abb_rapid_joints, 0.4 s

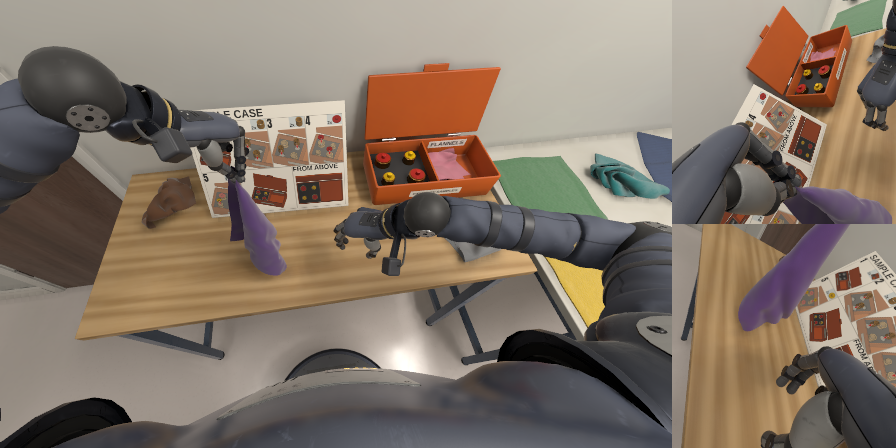R joints 43 53 -72 129 44 -55 20, 386 -95 974, 1 0 -100, 57 82 1, 50, tips 15 15 124, 24 79 126, 6 79 125, -10 40 66, -21 39 60. L joints 70 51 -56 126 74 -79 25, 455 119 1184, 0 0 -100, -71 71 0, 0, tips 15 -42 124, 24 -46 124, 7 -51 127, -10 -42 56, -22 -41 51. Torso joints 829. Base. Head -8 58. Camera 118 -9 1525, 52 -7 -85, -14 -99 0
T_ROB_R: MoveAbsJ [43.0,53.2,-71.9,128.7,44.2,-54.6,19.7], vmax, fine, tool0;
T_ROB_R: g_MoveTo 49.6;
T_ROB_R: Set_thumb [14.9,14.6,124.2];
T_ROB_R: Set_index [23.5,79.2,125.5];
T_ROB_R: Set_middle [6.1,79.1,125.2];
T_ROB_R: Set_ring [-9.7,40.2,65.9];
T_ROB_R: Set_little [-21.2,38.8,59.7];
T_ROB_L: MoveAbsJ [69.6,50.6,-55.8,126.1,74.0,-78.6,25.0], vmax, fine, tool0;
T_ROB_L: g_MoveTo 0.0;
T_ROB_L: Set_thumb [15.1,-42.3,124.3];
T_ROB_L: Set_index [24.3,-46.1,124.3];
T_ROB_L: Set_middle [6.6,-51.0,127.0];
T_ROB_L: Set_ring [-10.0,-42.4,56.1];
T_ROB_L: Set_little [-21.6,-41.5,51.2];
Set_torso [828.7];
Set_base [0.0,0.0,0.0];
Set_head [-7.9,58.1];

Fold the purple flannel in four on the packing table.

T_ROB_R: Set_thumb [15.0,14.6,124.3];
T_ROB_R: Set_index [23.5,79.4,125.5];
T_ROB_R: Set_middle [6.0,79.3,125.2];
T_ROB_R: Set_ring [-9.7,40.6,65.9];
T_ROB_R: Set_little [-21.0,39.3,59.5];
T_ROB_L: g_MoveTo 0.2;
T_ROB_L: Set_thumb [21.2,-83.4,98.9];
T_ROB_L: Set_index [15.9,-27.9,114.2];
T_ROB_L: Set_middle [2.8,-27.2,111.2];
T_ROB_L: Set_ring [-10.1,-42.7,56.0];
T_ROB_L: Set_little [-21.3,-41.5,51.1];
